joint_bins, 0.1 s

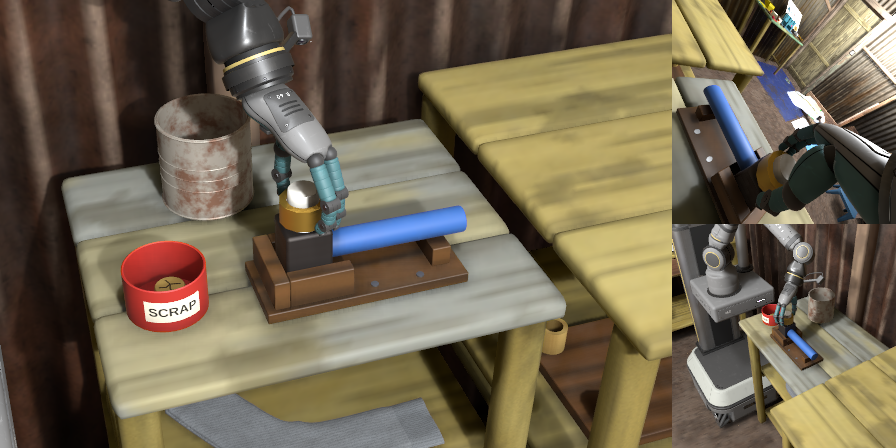R joints -39 21 -19 102 -33 65 110, 472 58 100, 0 0 -100, 29 -96 0, 56, tips 12 5 104, 20 73 105, 6 73 106. Torso joints 340. Base. Camera 214 -709 666, 29 76 -59, 94 -35 1

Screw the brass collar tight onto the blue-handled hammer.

134 115 128 144 119 99 97 174 128 128 128 128 128 128 128 128 128 128 128 128 128
